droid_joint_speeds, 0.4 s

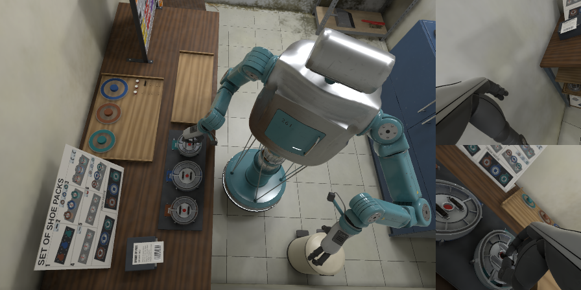R joints -20 23 3 135 -8 -99 68, 279 -368 56, -4 8 -100, 49 -87 -9, 0, tips 17 35 106, 19 55 108, 7 45 62. L joints 49 53 -35 129 47 -97 51, 445 251 270, 0 0 -100, -100 0 0, 96, tips 15 12 123, 21 -106 124, 4 -106 125. Torso joints 410. Base. Camera 724 -82 1176, -40 -14 -90, -52 85 9

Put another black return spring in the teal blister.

[-0.05, -0.03, -0.04, -0.15, -0.06, 0.20, 0.04, 1.00, 0.000, 0.000, 0.000, 0.000, 0.000, 0.000, 0.000, 0.000, 0.000, 0.00, 0.00, 0.00, 0.00, 0.00, 0.00, 0.00, 0.00, 0.000, 0.000, 0.000, 0.000, 0.000, 0.000, 0.000, 0.000, 0.000, 0.000, 0.000, 0.000, 0.000]
